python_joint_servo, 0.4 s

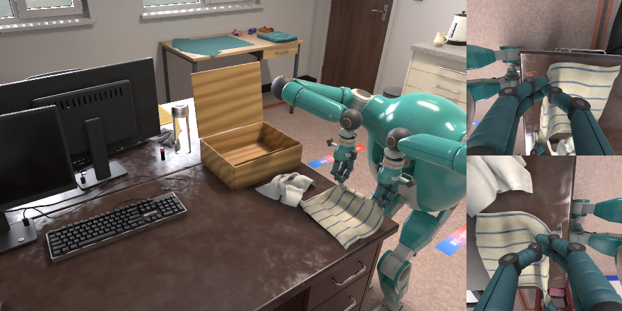R joints 129 60 -78 136 103 -83 -77, 335 -78 84, 0 0 -100, -100 -2 0, 0, tips 0 1 142, 12 -5 142, -12 2 145. L joints 136 65 -87 139 -75 77 101, 331 98 87, 0 0 -100, 100 0 0, 0, tips 0 4 146, 12 -4 146, -12 -5 147. Torso joints 322. Base. Camera 1255 599 810, -48 -72 -51, -83 55 1
right.servo_j([2.243, 1.040, -1.367, 2.374, 1.804, -1.452, -1.344])
right.gripper.move(0.000)
right.move_thumb(0.000, 0.001, 0.142)
right.move_index(0.012, -0.005, 0.142)
right.move_middle(-0.012, 0.002, 0.145)
left.servo_j([2.375, 1.134, -1.513, 2.431, -1.304, 1.344, 1.769])
left.gripper.move(0.000)
left.move_thumb(0.000, 0.004, 0.146)
left.move_index(0.012, -0.004, 0.146)
left.move_middle(-0.012, -0.005, 0.147)
torso.move(0.322)
base.move(0.000, 0.000, 0.000)

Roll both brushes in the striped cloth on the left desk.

right.servo_j([2.162, 1.012, -1.429, 2.383, 1.675, -1.412, -1.325])
right.move_thumb(0.000, 0.022, 0.128)
right.move_index(0.012, -0.016, 0.136)
right.move_middle(-0.012, -0.018, 0.134)
left.servo_j([2.284, 1.099, -1.570, 2.442, -1.447, 1.304, 1.806])
left.move_thumb(0.000, -0.025, 0.126)
left.move_index(0.012, 0.018, 0.134)
left.move_middle(-0.012, 0.018, 0.133)
torso.move(0.324)
